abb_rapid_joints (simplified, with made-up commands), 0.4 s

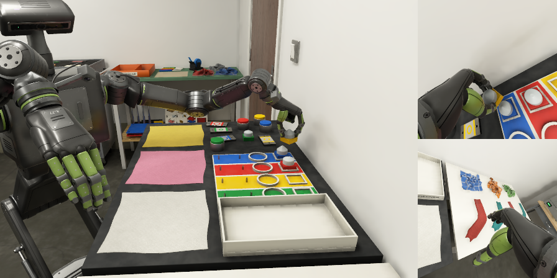R joints 95 41 -66 102 -113 97 -126, 528 -172 230, 0 0 -100, 100 0 0, 96, tips 15 -12 123, 21 106 124, 4 106 125, -13 107 122, -28 104 102. L joints 56 54 -25 74 29 -87 42, 567 564 104, 4 6 -100, -68 -73 -7, 31, tips 14 -21 124, 24 -66 125, 6 -67 125, -10 -42 56, -22 -42 51. Torso joints 345. Base. Camera 978 -369 494, -60 70 -38, 77 64 -2
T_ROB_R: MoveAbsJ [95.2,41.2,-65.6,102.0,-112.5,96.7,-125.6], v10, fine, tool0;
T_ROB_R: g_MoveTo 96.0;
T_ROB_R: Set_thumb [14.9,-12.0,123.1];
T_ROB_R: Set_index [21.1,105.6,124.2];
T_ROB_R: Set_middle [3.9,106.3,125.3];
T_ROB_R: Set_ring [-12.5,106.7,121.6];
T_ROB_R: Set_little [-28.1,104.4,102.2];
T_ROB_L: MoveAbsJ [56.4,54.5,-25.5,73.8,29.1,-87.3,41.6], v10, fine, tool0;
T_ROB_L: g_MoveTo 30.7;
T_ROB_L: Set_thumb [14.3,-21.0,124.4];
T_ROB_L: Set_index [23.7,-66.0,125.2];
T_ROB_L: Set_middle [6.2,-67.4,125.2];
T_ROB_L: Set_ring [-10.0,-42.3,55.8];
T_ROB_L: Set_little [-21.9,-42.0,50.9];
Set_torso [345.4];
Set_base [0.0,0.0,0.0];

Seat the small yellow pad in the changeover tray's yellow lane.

T_ROB_L: MoveAbsJ [58.2,50.2,-26.7,73.8,32.3,-84.0,33.8], v200, fine, tool0;
T_ROB_L: g_MoveTo 16.1;
T_ROB_L: Set_thumb [15.9,-37.9,120.5];
T_ROB_L: Set_index [22.8,-60.1,123.7];
T_ROB_L: Set_middle [5.9,-59.6,122.9];
T_ROB_L: Set_ring [-10.1,-42.5,55.7];
T_ROB_L: Set_little [-21.5,-42.0,50.8];
Set_base [-0.1,-0.1,0.0];
